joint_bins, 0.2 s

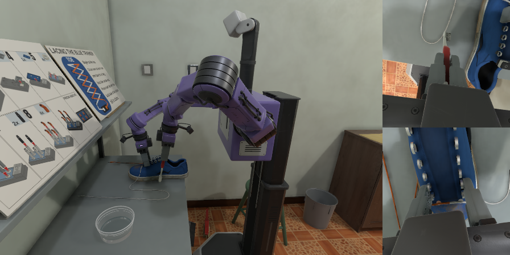R joints 89 18 81 80 -48 -105 -92, 497 -35 84, -18 -2 -98, -10 99 0, 47. L joints 139 37 49 131 -56 -65 103, 397 105 179, 18 -8 -98, 10 -99 10, 9. Torso joints 739. Base. Camera 321 885 567, -4 -95 -31, -100 4 2

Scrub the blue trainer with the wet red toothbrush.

127 128 128 127 127 129 127 101 118 106 135 117 127 135 136 0 128 128 128 128
